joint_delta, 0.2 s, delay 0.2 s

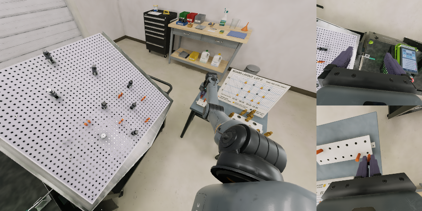R joints 13 45 72 45 -5 -92 22, 187 -858 889, 0 0 -100, 100 -8 0, 10. L joints -11 146 40 115 -75 55 149, 383 261 1338, 0 0 -100, 0 100 0, 94. Torso joints 484. Base. Head -60 52. Camera 198 -65 1611, 31 -53 -79, -86 -51 0

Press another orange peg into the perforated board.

R538425408684538411572490 B500500500 E501500
